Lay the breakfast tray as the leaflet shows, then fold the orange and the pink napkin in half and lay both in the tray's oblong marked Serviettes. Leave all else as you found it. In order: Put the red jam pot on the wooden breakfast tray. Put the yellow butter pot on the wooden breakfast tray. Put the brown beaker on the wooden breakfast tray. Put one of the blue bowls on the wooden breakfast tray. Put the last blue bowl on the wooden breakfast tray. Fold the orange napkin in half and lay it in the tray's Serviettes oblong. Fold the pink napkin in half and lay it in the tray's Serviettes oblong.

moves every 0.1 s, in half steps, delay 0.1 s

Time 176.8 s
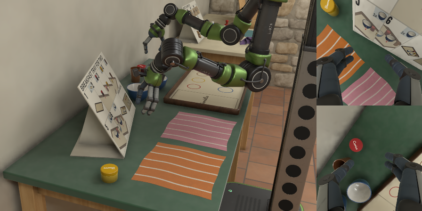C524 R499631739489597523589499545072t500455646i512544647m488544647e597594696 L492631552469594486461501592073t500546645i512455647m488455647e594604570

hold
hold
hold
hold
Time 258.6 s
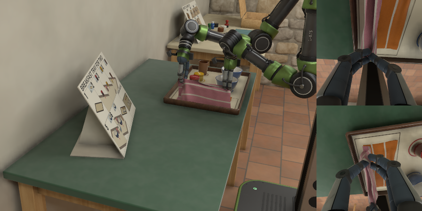C524 R535643659500600500535500594000t500492646i512505647m488505647e627599681 L586643639500600499535501594000t500506646i512495646m488495647e646610572

R519556554 L520560556
R520558556 L520560556
R520556553 L520558556
R517552550 L519554551
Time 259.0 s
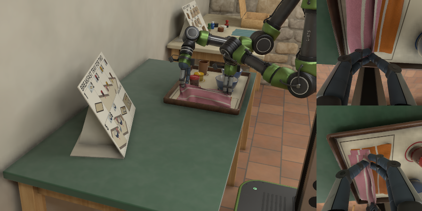C524 R538652667500600500535500594000t500492646i512505647m488505647e630601684 L589652648500600499535501594000t500506646i512495646m488495647e644610572

R518548544 L518548544
R512532530 L514534531
R508518517i500490496m500489495
Rt500508496i500496497m500495497 L504508507t500493495i500504497m500504497
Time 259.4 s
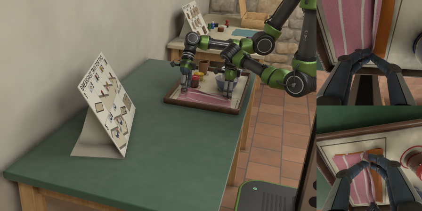C524 R540660675500600499535500594000t500492646i512505647m488505647e633602686 L592660655500600499535501594000t500506646i512495646m488495647e641610574

Rt500497499i500506499m500506499 Lt500505498i500494499m500494499
Rt500489500i500513500m500513500 Lt500513500i500487500m500487500
Rt500487500i500513500m500514500 Lt500514501i500486501m500486501
Lm500490501
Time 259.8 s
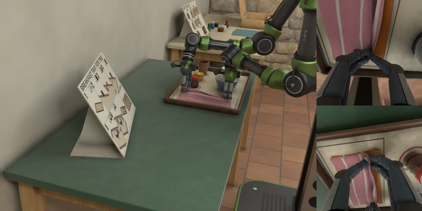C524 R541661676500600500535500594003t500489645i512510646m488509646e633602686 L592661656500600499535501594002t500510644i512491645m488491646e641610574

Rt500496500i500504500m500505500 Lt500504500i500495500
Rm500501500 Li500499500
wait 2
R501496504507500499500 L504498504507500499500
R504492510513500496500 L505496509514500495500
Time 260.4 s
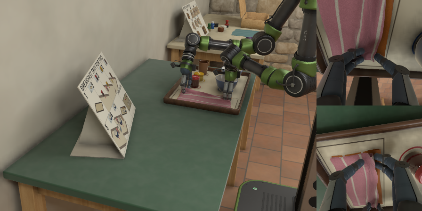C524 R541661676500600500535500594022t500480645i512519647m488519647e633602686 L592661656500600499535501594022t500520645i512481646m488481647e641610574

R505490514519500493500 L507494513519500493500
R507488516521500493500 L507492516521500493500
R508490517523500492500 L508492517523500492500
R508486517523500492500 L507490519523500492500
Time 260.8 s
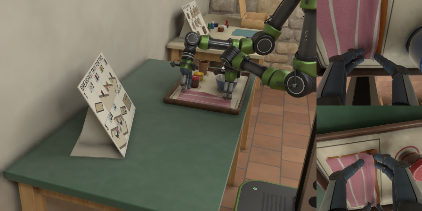C524 R541660678503600508535492593022t500480645i512519647m488519647e632602685 L593660658503600508535492593022t500520645i512481646m488481647e642610573

R507474516520500492500 L507478516520500492500
R507458510519500493500t500496500i500504500m500504500 L504460510519500493500t500504500i500496500m500496500
R504434493510500496500t500487500i500513500m500513500 L503434492510500496500t500513500i500487500m500488500
R502414470500500500500t500479500i500521500m500521500 L501412469500500500500t500521500i500479500m500480500
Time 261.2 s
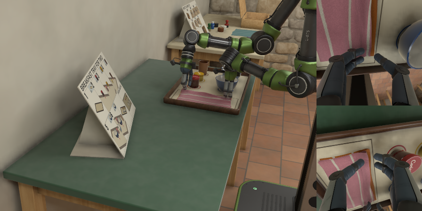C524 R542657681507598519534480592023t500479645i512519647m488520647e631601684 L594658661507598519534480592023t500521645i512481646m488480647e643610572

R500402439490500504500t500480500i500521500m500520500 L500402436489500505500t500520500i500480500m500480500
R499402412480500508500i500514500 L500400411480500508500i500486500
R499404395476500509500 L501402394473500509500
R499408390473500509500 L501404391472500511500
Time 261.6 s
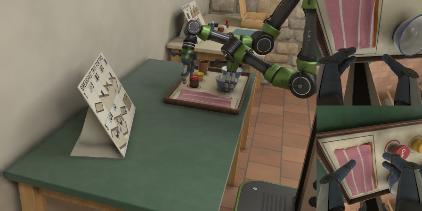C524 R542643673506598517535482592065t500458646i512540647m488540647e630601682 L593643654506598517535482592064t500542646i512460647m488460647e646610570

R500418402474500508500 L500416402474500508500
R501434421479500507500 L501434421479500507500
R501458449 L501458449484500504500
R502478473
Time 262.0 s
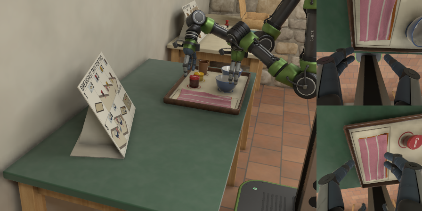C524 R541630657501600503535497594069t500456645i512543647m488542647e629600679 L593630638501600504535496594069t500544645i512457647m488458647e648609570

hold
hold
hold
L503498500
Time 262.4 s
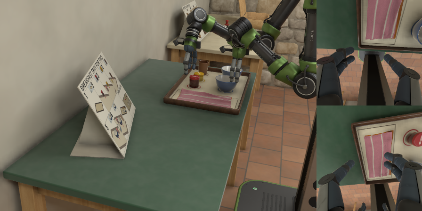C524 R541627653500600500535500594069t500456645i512543647m488542647e629600679 L593627634500600500535500594069t500544645i512457647m488458647e648609570

hold
hold
R503500503
hold
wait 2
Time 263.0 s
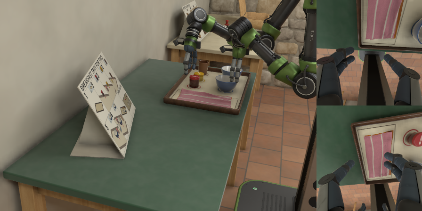C524 R541627654500600500535500594069t500456645i512543647m488542647e629600679 L593627634500600500535500594069t500544645i512457647m488458647e648609570

hold
hold
hold
hold
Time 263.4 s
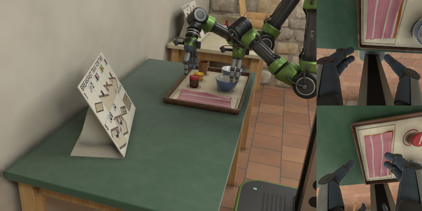C524 R541627654500600500535500594069t500456645i512543647m488542647e629600679 L593627634500600500535500594069t500544645i512457647m488458647e648609570

hold
hold
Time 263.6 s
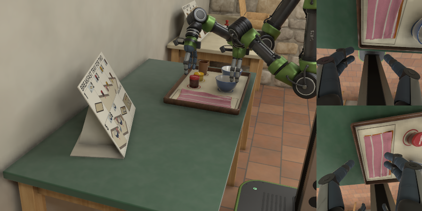C524 R541627654500600500535500594069t500456645i512543647m488542647e629600679 L593627634500600500535500594069t500544645i512457647m488458647e648609570

hold
hold
hold
hold
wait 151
done
